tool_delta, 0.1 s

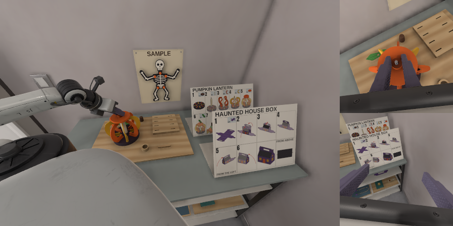R 416 25 -184, 20 57 80, 94 12 -32, 128. L -267 353 488, 15 77 62, 97 0 -24, 24. Base. Head 47 36. Camera 537, 0 58 81, 100 0 0

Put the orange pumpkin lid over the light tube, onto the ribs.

R500500500 L496500505500500500476 B500500500
